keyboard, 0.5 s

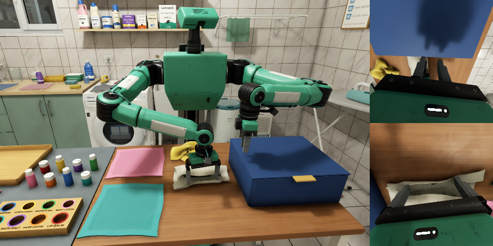R 72 564 740, 0 100 1, -97 0 -26, 110. L 228 408 731, -1 100 2, -8 2 -100, 30. Base. Camera 1391, 0 39 92, 100 0 0

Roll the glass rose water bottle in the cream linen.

R> f5 w6 q1
